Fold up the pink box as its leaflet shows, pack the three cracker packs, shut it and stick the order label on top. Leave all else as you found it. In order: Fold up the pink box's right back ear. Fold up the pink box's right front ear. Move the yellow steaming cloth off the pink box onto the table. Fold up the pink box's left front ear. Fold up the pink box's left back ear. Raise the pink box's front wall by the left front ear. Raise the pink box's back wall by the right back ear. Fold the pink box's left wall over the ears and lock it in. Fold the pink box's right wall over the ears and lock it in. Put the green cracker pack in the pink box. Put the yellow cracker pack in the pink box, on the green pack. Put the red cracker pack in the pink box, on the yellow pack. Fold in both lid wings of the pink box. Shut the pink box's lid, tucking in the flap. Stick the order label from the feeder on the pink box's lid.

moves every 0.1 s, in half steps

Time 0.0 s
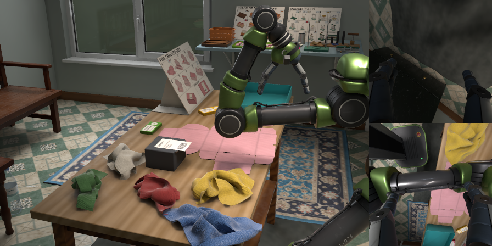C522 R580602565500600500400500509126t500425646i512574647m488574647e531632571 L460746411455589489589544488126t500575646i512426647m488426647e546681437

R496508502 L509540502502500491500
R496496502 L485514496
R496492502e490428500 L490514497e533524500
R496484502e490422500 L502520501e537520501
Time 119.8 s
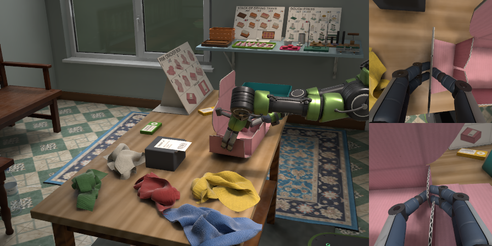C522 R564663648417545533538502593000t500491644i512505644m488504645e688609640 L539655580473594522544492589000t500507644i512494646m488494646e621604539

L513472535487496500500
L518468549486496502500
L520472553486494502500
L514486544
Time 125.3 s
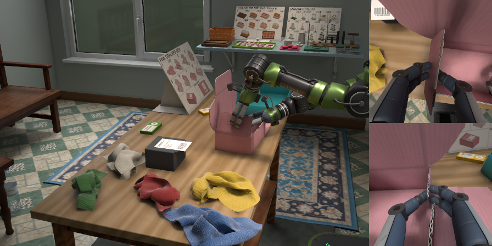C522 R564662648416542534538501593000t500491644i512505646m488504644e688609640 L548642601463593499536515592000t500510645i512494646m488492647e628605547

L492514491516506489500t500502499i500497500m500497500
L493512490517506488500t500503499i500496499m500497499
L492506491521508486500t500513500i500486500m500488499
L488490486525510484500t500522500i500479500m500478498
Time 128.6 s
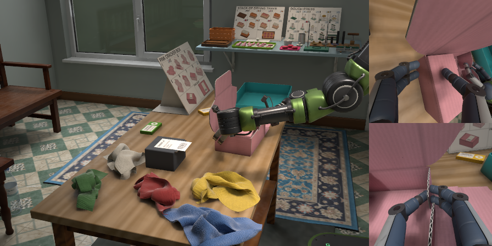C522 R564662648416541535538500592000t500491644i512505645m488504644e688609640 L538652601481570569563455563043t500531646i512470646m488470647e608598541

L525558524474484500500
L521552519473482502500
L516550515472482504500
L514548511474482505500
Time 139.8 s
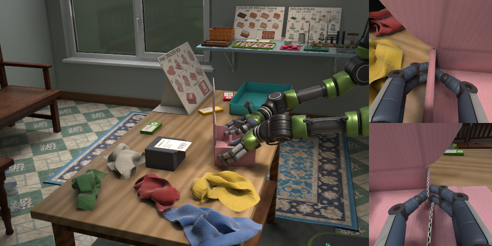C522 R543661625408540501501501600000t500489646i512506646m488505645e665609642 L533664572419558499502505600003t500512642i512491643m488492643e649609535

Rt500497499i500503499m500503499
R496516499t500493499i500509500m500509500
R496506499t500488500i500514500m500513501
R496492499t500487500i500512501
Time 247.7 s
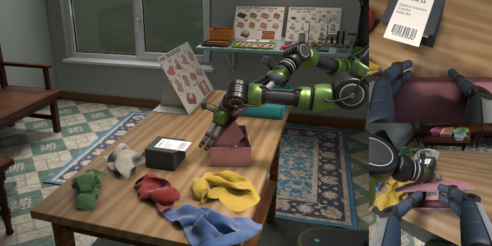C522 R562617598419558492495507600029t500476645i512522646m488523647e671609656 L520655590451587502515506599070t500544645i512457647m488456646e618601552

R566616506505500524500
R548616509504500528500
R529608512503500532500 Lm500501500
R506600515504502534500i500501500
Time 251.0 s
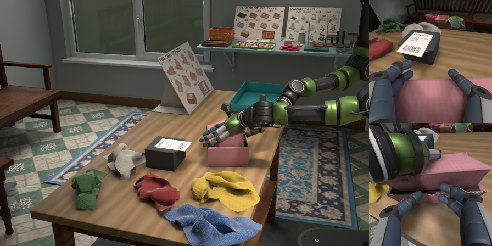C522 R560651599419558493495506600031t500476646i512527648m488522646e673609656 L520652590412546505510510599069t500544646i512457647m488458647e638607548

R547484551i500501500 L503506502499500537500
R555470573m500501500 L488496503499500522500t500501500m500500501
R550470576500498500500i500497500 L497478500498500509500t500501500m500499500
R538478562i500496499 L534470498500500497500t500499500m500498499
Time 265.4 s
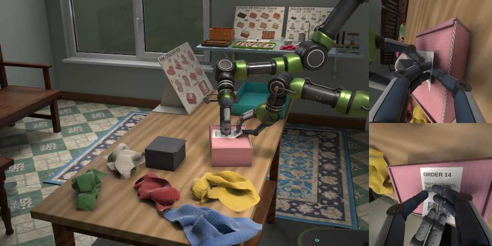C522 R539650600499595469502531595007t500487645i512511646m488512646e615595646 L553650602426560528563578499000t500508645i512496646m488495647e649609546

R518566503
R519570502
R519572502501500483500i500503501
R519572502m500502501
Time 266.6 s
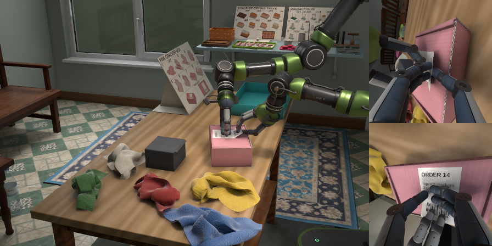C522 R539651600500595469503531595003t500487645i512507644m488508645e614595646 L553650602426560528563578499000t500508645i512496646m488495647e649609546

R520570500i500516507
R520574500i500517507m500513506 Lt500493497i500507497m500508496
R520576500i500518507m500514506 Lt500498499i500502499m500503499
R520578500i500519507m500515506 L495508504t500501500i500499500m500499500
R520576500i500521507m500516506 L496506505t500502500i500498500m500498500
R518574499i500523508m500518506 L496504505t500504500i500497500m500496500
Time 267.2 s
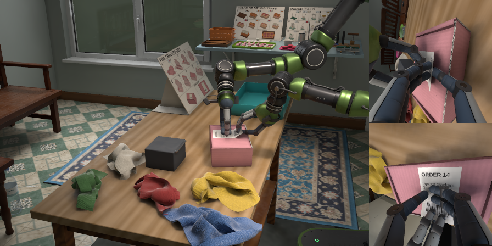C522 R539651600500595468503532595002t500487645i512506644m488507645e614595647 L553650602426560528563578499000t500509645i512494647m488493647e649609546

Ri500524508m500519507 L498502506t500505500i500496500m500496500
R518572499i500525508m500520507 L501502506t500508500i500492500m500492500
Ri500526508m500521507 L504504505t500508500i500493500m500494500
R518570499i500528508m500522507 L506506505t500507500
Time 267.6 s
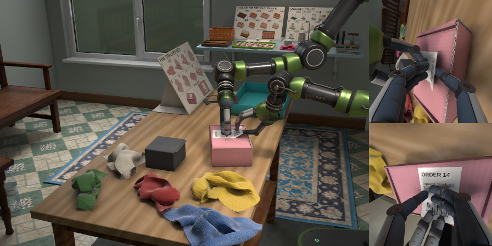C522 R539651600500595468503532595002t500487645i512507644m488507645e614595646 L553649602425560528562578499011t500515645i512488646m488487647e649609546

R518568499i500529508m500523507 L509508505t500506500i500497500
R517566501i500530508m500524507 L512510504
Ri500531508m500524507 L514510505t500505500
Ri500531508m500524507 L515512504
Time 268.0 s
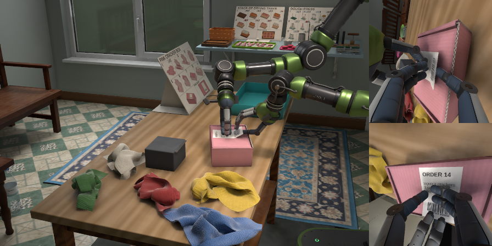C522 R539650600500595468503532595004t500487645i512509645m488509645e615595646 L553648602425560528562578499015t500518645i512485646m488485647e650609546

Ri500531508m500525507 L515512504
R518568503i500532508 L518512503
R516566502m500525506 L518512503
R515566504m500525506 L518512503
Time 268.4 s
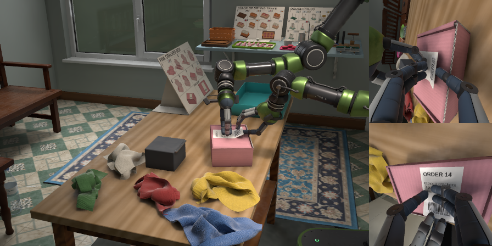C522 R539650600501595468503532595005t500487645i512510645m488510646e615595646 L554648602425560528562578499016t500518645i512485646m488485647e651609545

Rm500526506 L518512503t500503500
R514566505i500532507 L518512503
R514564505 L513510503
L508512503t500504501
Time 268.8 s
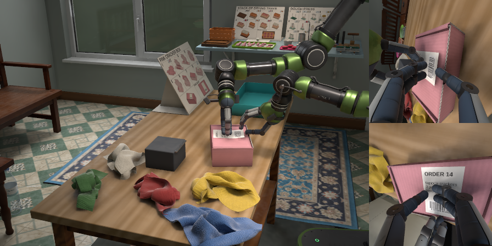C522 R540650599500595468503532595008t500487645i512512647m488513647e615595646 L557648602425560529562578499016t500518645i512485646m488485647e653609545

R514570508i500530506 L508510503t500503502
R515574509 L509510505
L511506506
Rm500521504 L511506506
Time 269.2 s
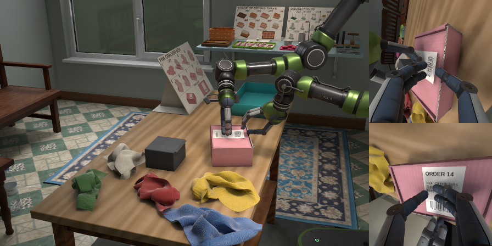C522 R540649599500595468502532595009t500487645i512513647m488514647e615595646 L559648601425560528563578499015t500518645i512485646m488485647e654609544

L506504505
Rm500520504
Ri500528505 L496508505t500501500
Rm500519504 Lt500497499
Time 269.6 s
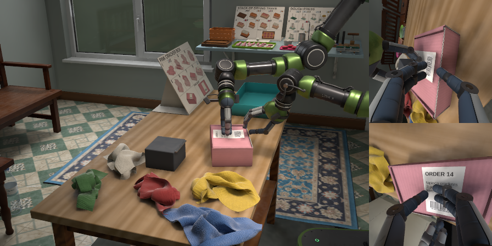C522 R539650599500595468503532595009t500487645i512513647m488514647e615595646 L561647602426560529563578499018t500521646i512485646m488485647e655609543

Ri500528506 Lt500496499
Rm500518505 Lt500496499
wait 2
Rm500517505 L494510505
hold
R517574508
Rm500516505
hold
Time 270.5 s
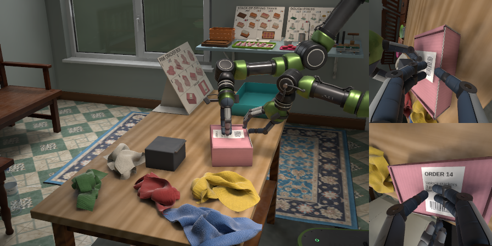C522 R539650600500595468502532595008t500487645i512512647m488514647e615595646 L560648601426560528563578499014t500516645i512485646m488485647e655609543

hold
R512578507m500516504 L526498500t500508500i500492500m500492500
R507582508502500484500m500515504 L555486497
R498588509503500482500 L578474494
R491592508503500482500i500530506 L576468493
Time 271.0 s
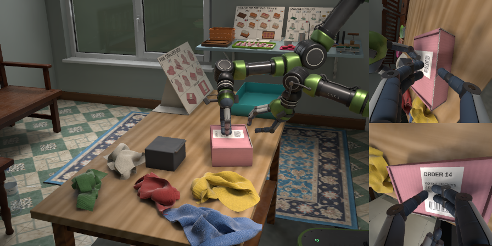C522 R539650600501595468503532595006t500487645i512510646m488512646e613594646 L567645601426560528563578499028t500524645i512478647m488478647e660609540

R485594506503500482500 L558474494
R484596505503500482500i500533508 L535486497
R493596502i500534508m500519506
R514598505m500517506 L505502504
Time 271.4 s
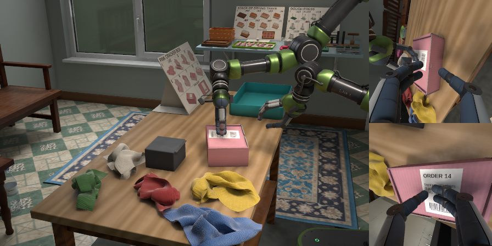C522 R535650600501595469503531595007t500487645i512511645m488512646e607590646 L575641599426560529563578499030t500524645i512477647m488477647e665609536

R531592506503500482500i500533507
R540586503501500486500
R552580502503500487500m500518506
R563574503501500486500
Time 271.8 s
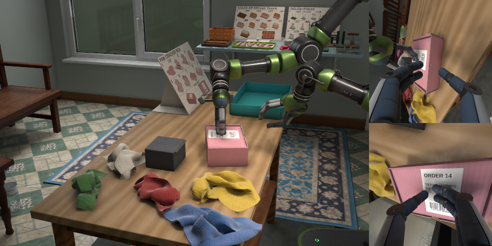C522 R535650600499595469502531595008t500487645i512512647m488513647e609592646 L575640599426560529563578499030t500524645i512477647m488477647e665609536

R575572504501500486500
R578568504501500486500
R572562502501500488500i500529506m500515504
R563558500 L496510505
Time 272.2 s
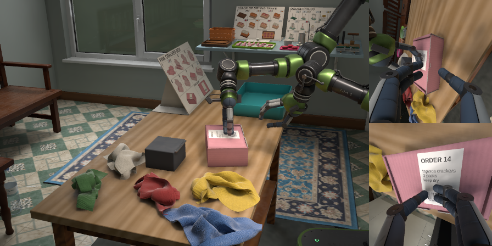C522 R542650600499595469502531595009t500487645i512514647m488513647e618597647 L576640599426560529563578499030t500524645i512477647m488477647e666609536

R554554499500500490500m500515504
R550552498i500529506
R547548498i500528506m500514504
R544546499499500492500
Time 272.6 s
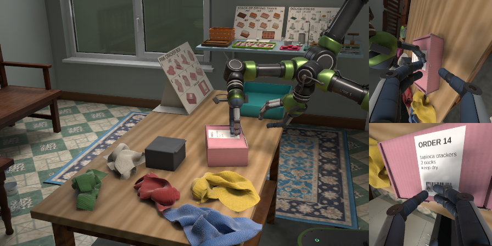C522 R548650600499595469502531595009t500487645i512514647m488513647e625601647 L575640599426560529563578499030t500524645i512477647m488477647e666609536

hold
Rm500513503
Ri500527506m500512503
hold
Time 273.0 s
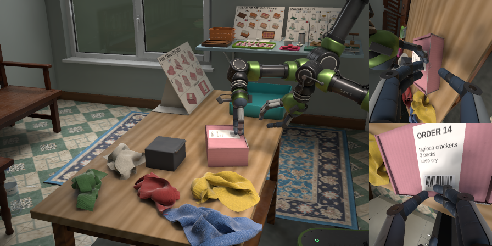C522 R551650600498595469502531595009t500487645i512514647m488514648e628602648 L576640599426560529563578499030t500524645i512477647m488477647e666609536

Rm500511503
Ri500526506
Rm500510503
hold
Ri500525506
Rm500509502 L499506504
hold
Rm500508502
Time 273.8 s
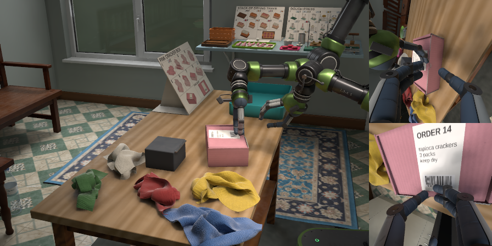C522 R551650600498595469502531595009t500487645i512513647m488514647e628602648 L576640599426560529563578499030t500524645i512477647m488477647e666609536

Ri500524506
hold
Rm500507502
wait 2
R507526498t500493500i500531505m500513502
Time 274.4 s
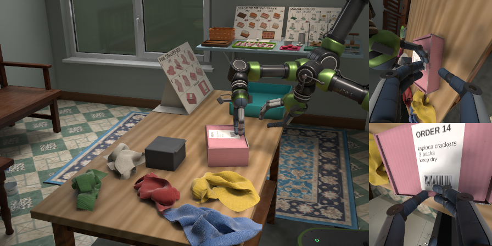C522 R552650600499595469503531595009t500487645i512513646m488514647e628602648 L576640599426560529563578499030t500524645i512477647m488477647e666609536

R506506502t500489500i500538504m500520501
R503474520i500540503m500521501
R495444546i500537501m500516500
R487434576i500524499m500505499 L498508506
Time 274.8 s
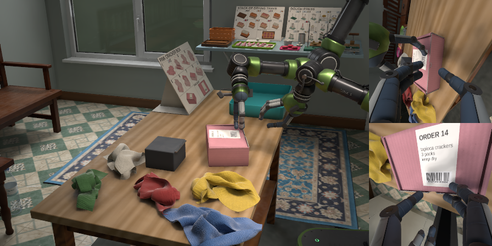C522 R552643603500595469503531595047t500477645i512549650m488534648e629603648 L576640599426560529563578499030t500524645i512477647m488477647e666609536

R480436598i500488498m500493499
R479452610i500475498m500490499
R477466609i500474497m500491499
R481482587i500485498
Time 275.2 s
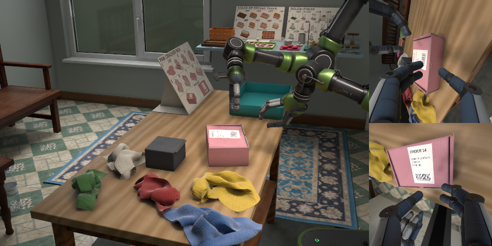C522 R549632619499595469503531595032t500476645i512527647m488525647e626601653 L576640599426560529563578499030t500524645i512477647m488477647e666609536

R487498563i500493499
hold
hold
R497524508
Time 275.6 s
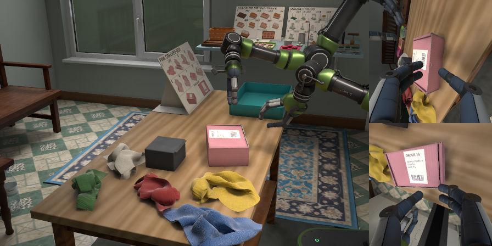C522 R548629625499595469503531595030t500476645i512523647m488524646e624600655 L576640599426560529563578499030t500524645i512477647m488477647e666609535

hold
hold
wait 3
R500530500498500493500
R500532500
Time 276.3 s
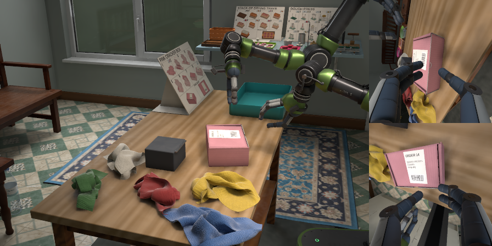C522 R548629625499595469503531595030t500476645i512523647m488524646e624600655 L576640599426560529563578499030t500524645i512477647m488477647e666609535

hold
hold
hold
R477546477500500490500
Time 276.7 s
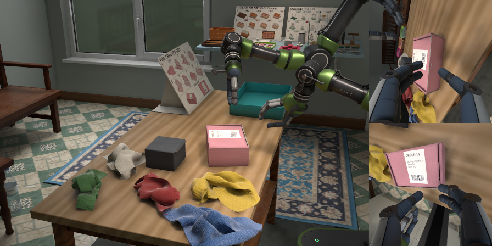C522 R548629625499595469503531595030t500476645i512523647m488524646e624600655 L576640599426560529563578499030t500524645i512477647m488477647e666609535

R458562453500498490500
R441578429501498488500
R438592420501498486500
R442606418
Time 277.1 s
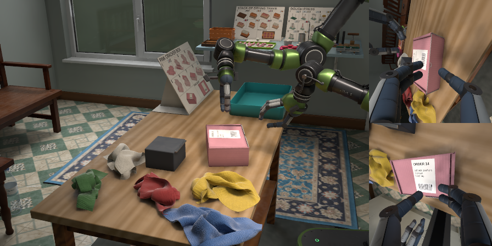C522 R539634615500595469502531595030t500476645i512523647m488524646e617597652 L576640599426560529563578499030t500524645i512477647m488477647e666609535

R454620419502498481500
R469638418501500478500
R489654423503500477500
R510658445502500474500
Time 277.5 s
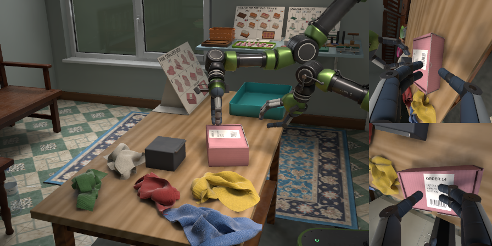C522 R530642602500595469501531595030t500476645i512523647m488524646e607590647 L576640599426560528563578499030t500524645i512477647m488477647e666609535

R529654472
R543650493504500472500
R552644505
R552632507
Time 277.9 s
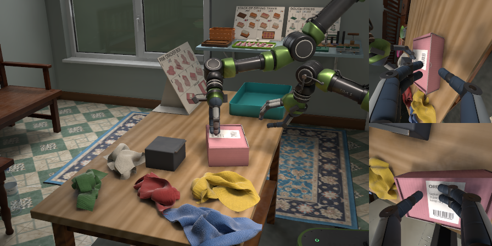C522 R529649599500595469501531595029t500476645i512523646m488524646e603586645 L576640599426560529563578499030t500524645i512477647m488477647e666609535

R552620507503500470500
hold
Ri500506503m500504503
Ri500507503
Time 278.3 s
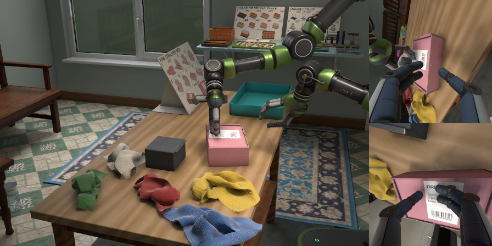C522 R529650600500595470502530595024t500476645i512517644m488519644e602585645 L576640599426560529563578499030t500524645i512477647m488477647e666608536

Ri500509504m500506504
Ri500510505m500507504
Ri500512505m500508504
R549608502i500513505m500509504
R544592501502500474500i500514505m500510504
R539568505501500476500i500515506m500511505
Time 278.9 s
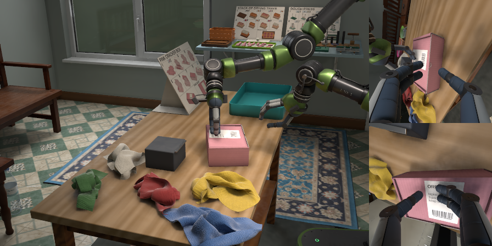C522 R529649599500595470501530595027t500476645i512520646m488521646e602585645 L576640599426560529563578499030t500524645i512477647m488477647e666609536

R532524517500500480500i500515505
R528484539499500482500i500513504m500508503
R528460569i500503500m500499499
R529456590498500483500i500493497m500495497
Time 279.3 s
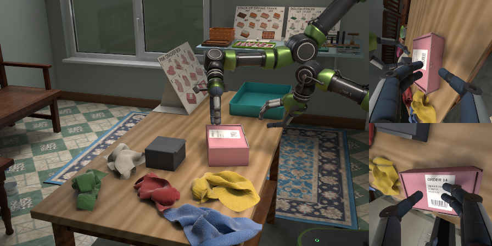C522 R530638604500595469502531595036t500476645i512532650m488528649e606589647 L576640599426560529563578499030t500524645i512477647m488477647e666609535

R524462599i500491497m500494497
R520472599
R516490581500498487500
R512510557i500498499
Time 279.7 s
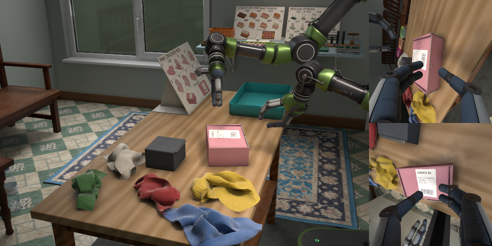C522 R533627619500595469501531595030t500476645i512524647m488523647e609591653 L576640599426560529563578499030t500524645i512477647m488477647e666609535

R510526533
hold
hold
hold
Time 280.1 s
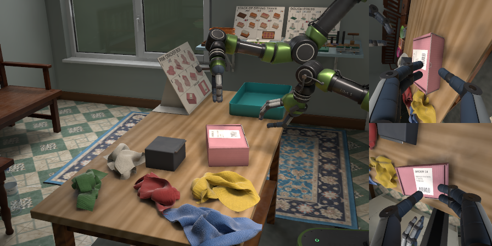C522 R533625621500595469501531595029t500476645i512523646m488523647e609592654 L576640599426560529563578499030t500524645i512477647m488477647e666609535

hold
hold
hold
hold
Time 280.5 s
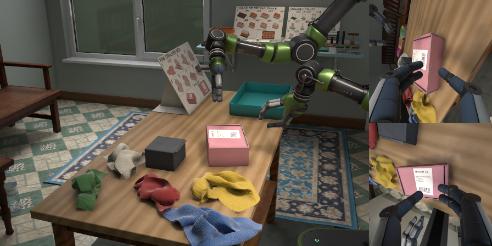C522 R533625621500595469501531595029t500476645i512523646m488523647e609592654 L576640599426560529563578499030t500524645i512477647m488477647e666609535

hold
hold
hold
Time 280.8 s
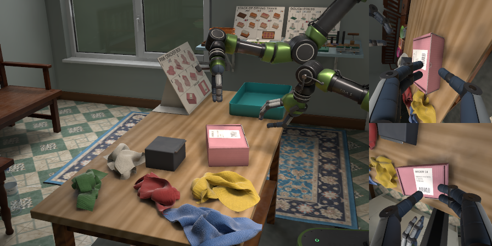C522 R533625621500595469501531595029t500476645i512523646m488523647e609591654 L576640599426560529563578499030t500524645i512477647m488477647e666609535

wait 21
R504548501
done
